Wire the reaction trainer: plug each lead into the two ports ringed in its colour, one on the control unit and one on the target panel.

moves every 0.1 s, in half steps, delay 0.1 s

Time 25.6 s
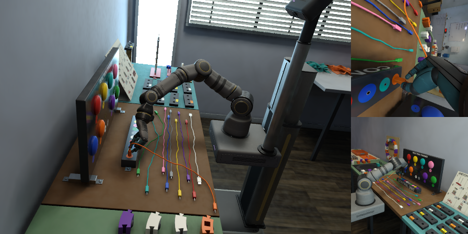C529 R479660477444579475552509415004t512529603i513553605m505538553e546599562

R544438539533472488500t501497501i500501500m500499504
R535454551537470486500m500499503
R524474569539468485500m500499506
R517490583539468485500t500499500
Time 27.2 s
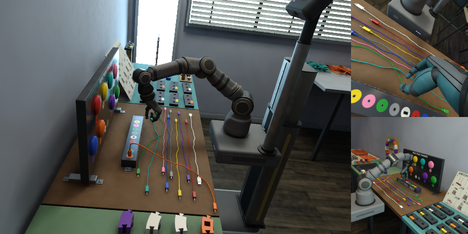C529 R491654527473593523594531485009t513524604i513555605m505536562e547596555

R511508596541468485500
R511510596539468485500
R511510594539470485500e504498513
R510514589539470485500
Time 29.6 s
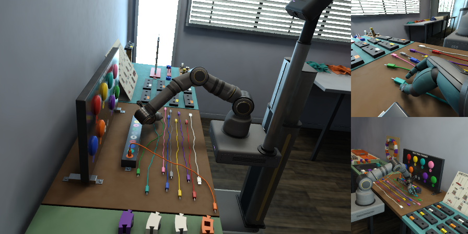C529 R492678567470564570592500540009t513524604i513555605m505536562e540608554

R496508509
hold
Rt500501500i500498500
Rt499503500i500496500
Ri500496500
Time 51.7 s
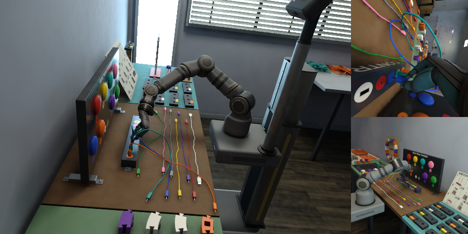C529 R476662493440571463552499415001t514531605i513550606m505538555e548602576

hold
R500504500
R500502500
hold
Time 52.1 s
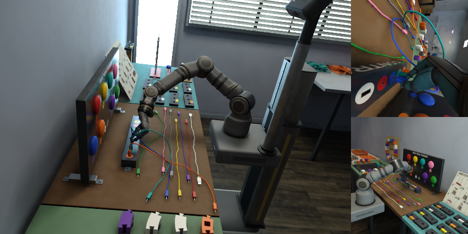C529 R476663492440571463552499415001t514531605i513550606m505538555e548602576

hold
R500504502504500503500t500511496i502489496m500499501
R499506504508500503500t501518493i503482493
R499510504511500506500t502526489i505475488
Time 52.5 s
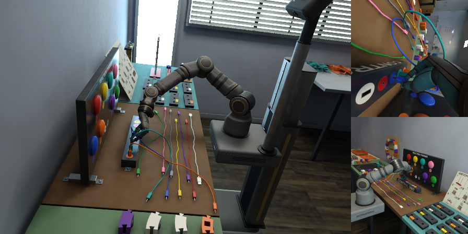C529 R476663493439571464552501415000t513531605i513550606m505537555e548602575

R497514504511500506500t504531484i507470483m500501499
R497518504511500506500t504533482i507467481m500501498
R495520503t505534480i508466479
R495518503506500503500m500500498
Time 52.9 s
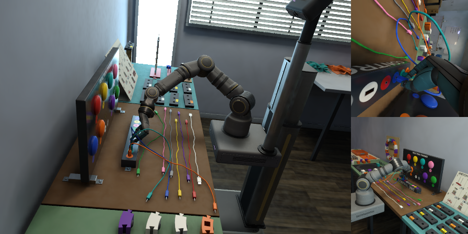C529 R476664493437570467552507415000t514532605i513550606m505538554e548601574

R495520505t504534481
R495520505
R495518503
hold
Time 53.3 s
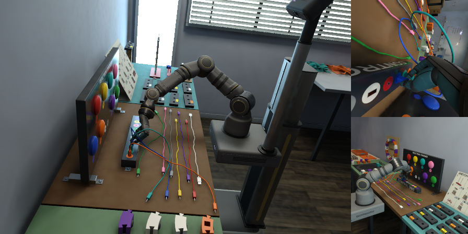C529 R476666493437570468552508415000t513532605i513550606m505538553e548601574

hold
R497504506t503526487i506473486
R497496506t501509497i502490497
R499490506t500499500i500501500
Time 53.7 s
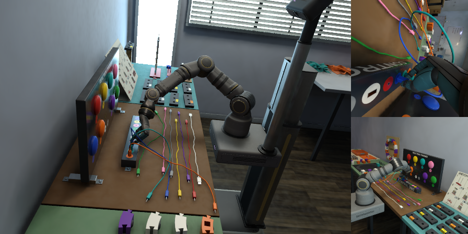C529 R476666493437570468552508415000t513532605i513551606m505538553e548601574

R504482509t500498500
R519464516t500498500i500501500
R537450521t500497500i500500499
R546442525t500493500i500503499m500500501
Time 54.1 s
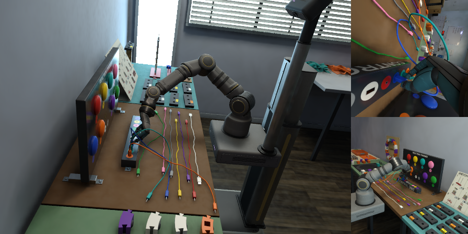C529 R478662495436570468552509415003t513530605i513553606m505538553e551597575

R547448523t500494500i500502499m500500502
R534464516i500501500m500499506
Ri500499500m500499504
Rm500499506
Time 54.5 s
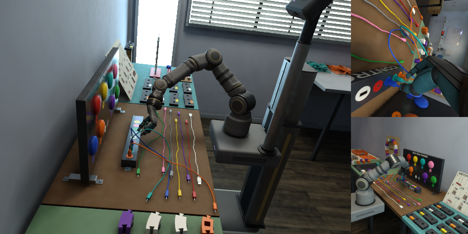C529 R484655497436570468552509415009t513524605i513555606m505537557e557592578

Rm500500504
Rm500500504
hold
R498500500500502500500
R496500487499508496500
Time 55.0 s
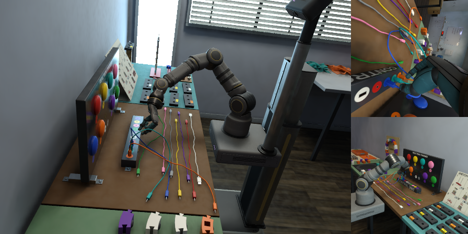C529 R484655497437570468552509415009t513524605i513555606m506536562e558592578

R491498470498516491500
R487498449494526487500
R484498434495532483500
R481502438495530485500
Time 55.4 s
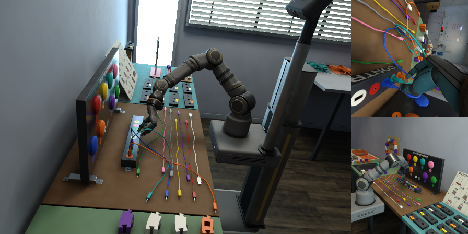C529 R483655493437573473545505411009t513524605i513555606m506536562e556591573

R479508449496524487500
R476518467
R473528479
R472532485
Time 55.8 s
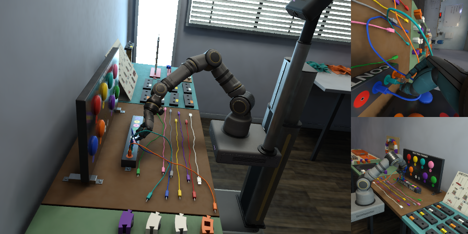C529 R480657485439577479534501406009t513524605i513555606m506536562e552591566

R474532489
R483524495
R490514498
hold
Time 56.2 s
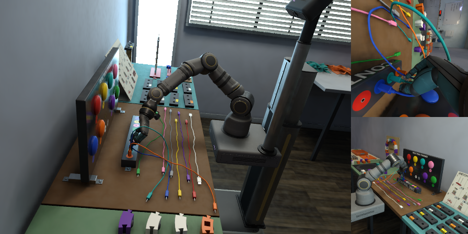C529 R476661483439577479533500406009t513524605i513555606m506536562e549595565

Rt500499500
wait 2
R500498500498500500500
R500496498t499503500i500496500
Rt500505500i501494500
Rt500505500
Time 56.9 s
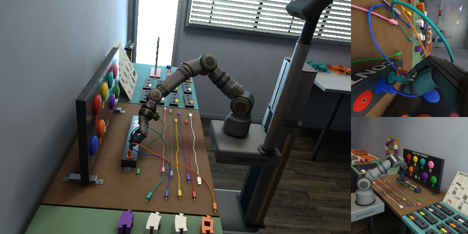C529 R476661483439577479533500406007t513525605i513553606m506536562e549595565

Rt500505500i501494500
Rt500505500i500494500
Rt500505500i500494500
Rt500505500i500498500
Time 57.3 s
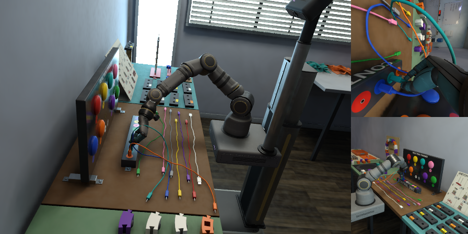C529 R476661483439577479533500406000t513530605i513547606m506536562e549595565

Rt500503499i501494498
Rt501508497i502489496m500500499
Rt501513496i503485495m500500497
Rt501515495i502486494
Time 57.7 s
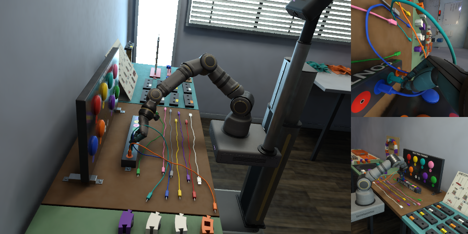C529 R476661483439577479533500406000t513530605i514544606m506536561e549595565

R499506504m500500497
R499514504t501514495m500500497
R499518506
R499522506m500500497
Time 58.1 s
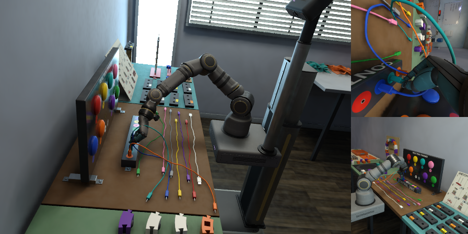C529 R476662483439576478533500406000t512532605i514545606m506536557e549596565

R497522506
hold
Rm500500498
hold
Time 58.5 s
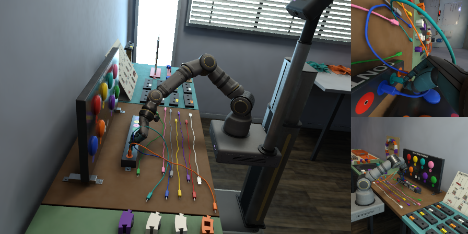C529 R476663483439576478533499406000t508533604i514546606m506537555e548596566

R495514503
hold
Rm500501499
R495518503
R497520504
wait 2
R495520505
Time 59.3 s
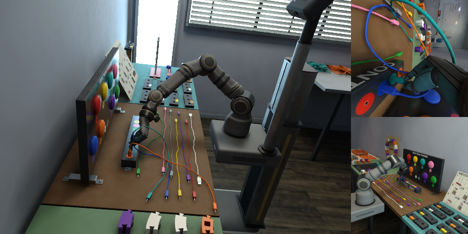C529 R477663483439576478533499406000t508533604i514546606m506538553e548596566

hold
hold
R495508505t505510497i502487496
R495498505t505503499i501495498m500500503
R497490506t505495500i500505499m500500505
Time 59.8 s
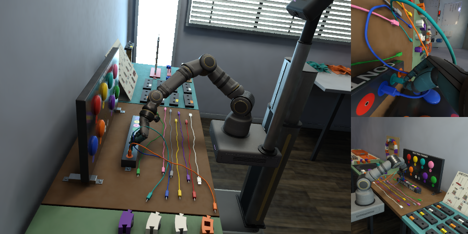C529 R477663483439576478533499406000t508533604i513546606m506538553e548596566

R503482507t504492500i499508499m500498507
R518464511502498498500t503491500i499508499
R536446515505496497500t501494500i499507499m500499503
R549432519512490490500t501498500i500503500m500500502
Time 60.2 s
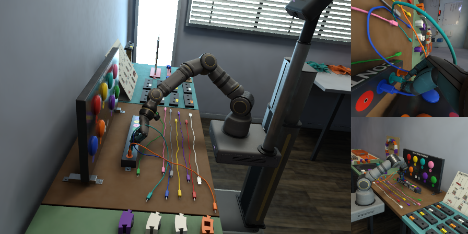C529 R478660484440577478534500406007t513525604i513553605m506536560e551593566

R555428524523484484500i500500501
R557440535531478477500
R558458547535476474500i500499500m500501501
R558478562538476472500
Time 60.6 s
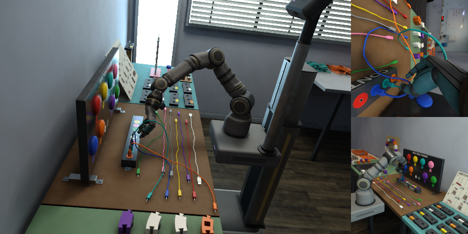C529 R486650488448584483542507409008t513524604i513555606m506536561e559585563

R558494572538474472500
R557506578538474472500
R556510582538474472500
R558512582538474472500
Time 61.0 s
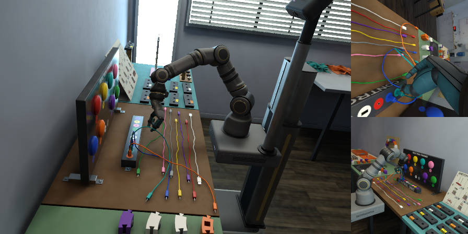C529 R496649499462592494555518418009t513524604i513554605m506537562e562582562

R558512582538474472500
R558514582538474472500
R558514582538474472500
R558514582538474472500
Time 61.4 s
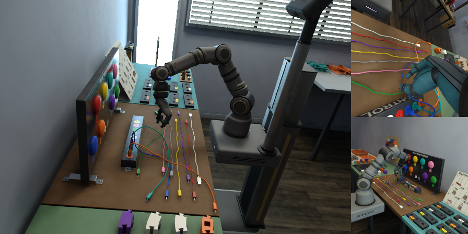C529 R505651512475596508568524431009t513524604i513555605m506537562e563581562

R558514582538474472500
R558514582538474472500
R558516580538474470500
R558514580538474470500
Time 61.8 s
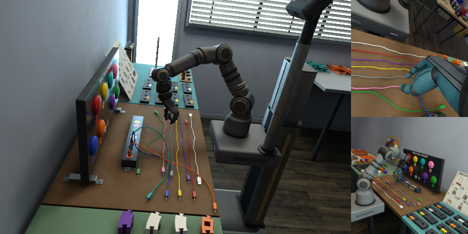C529 R515653525486596525580525446009t513524604i513555605m506537562e564580561

R558516580538474472500
R558514580538474472500
R558514580538474472500
R559516578538474472500
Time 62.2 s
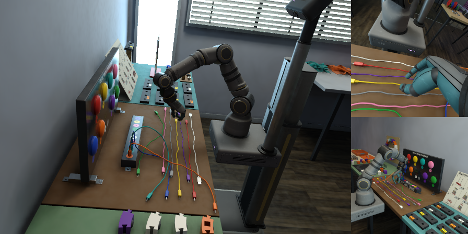C529 R524655538496591542590522463009t513524604i513555605m506537562e565580561

R557518578538474472500
R552526573538474472500
R545536565537474474500
R535552555537474474500
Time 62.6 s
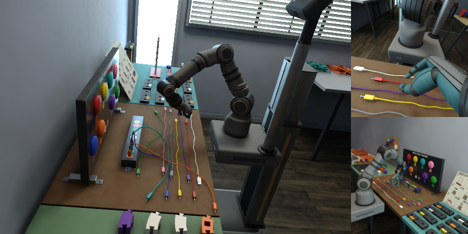C529 R533658550501580559597514480009t513524604i513555605m506537562e564580560

R525564543535476474500
R513566531531478477500
R507558520524484482500
R502538511516490491500
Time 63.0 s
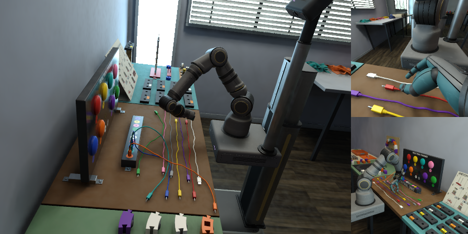C529 R537667557503568573600503494009t513524604i513555605m506537562e555587559

hold
hold
R500502500500498500500
hold
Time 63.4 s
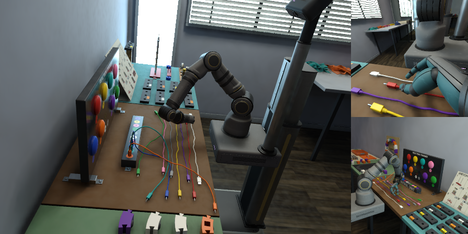C529 R537671558502564577600500497009t513524604i513555605m506537562e552590559

hold
R501514518
R504530535
R504540545
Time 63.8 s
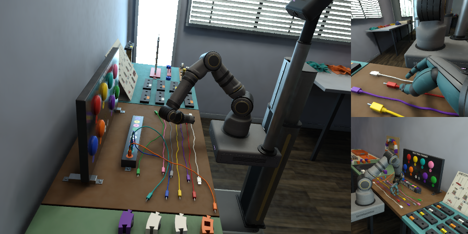C529 R537672559502564577600500498009t513524604i513555605m506537562e552590559

R504540545
R503534539
R502528533
R502518523
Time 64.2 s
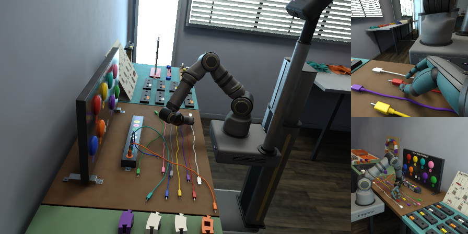C529 R538678566502564577600500498009t513524604i513555605m506537562e551592562

hold
hold
Rt499501500i500498500
Rt499504500i500496500
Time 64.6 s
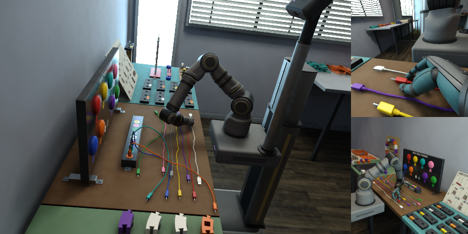C529 R538679568502564577600500498008t513524604i513554605m506537562e551592562

hold
Ri500495500
Rt499504500i500495500
Ri500495500
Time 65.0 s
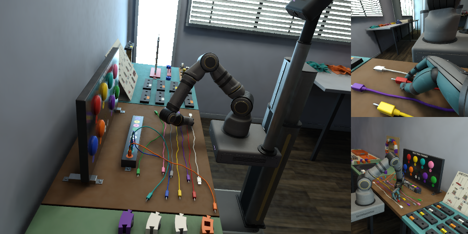C529 R538679568502564577600500498003t513527604i513550606m506537562e551592562

Rt500502499i501497499
Rt500507498i501493497m500500498
Rt501511496i502489495m500500497
Rt500510497i501491497
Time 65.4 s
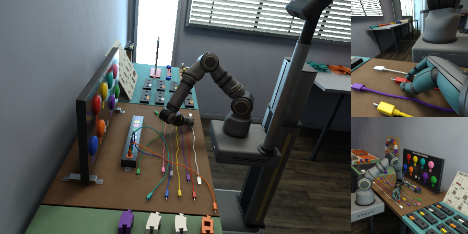C529 R538679568502564577600500498002t514528604i513548605m506537561e551592562

R500500502t500508497i501493497m500500497
Rt499504499i500497499m500500497
hold
Rm500500497
Ri501496499
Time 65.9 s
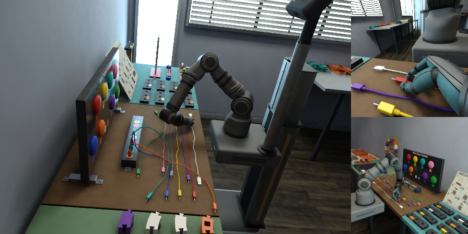C529 R538679568502564577600500498002t513528604i513549605m506537556e551592562

hold
hold
R497476495
R492452488498502500500
R482432478489508506500
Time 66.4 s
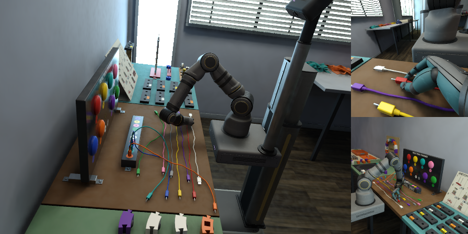C529 R538678568502564577600500498002t513528604i514549605m506537555e552591562

R469428468477514512500
R459430458468518517500t501505499i500495499
R450434450464520520500
R445440447461522521500
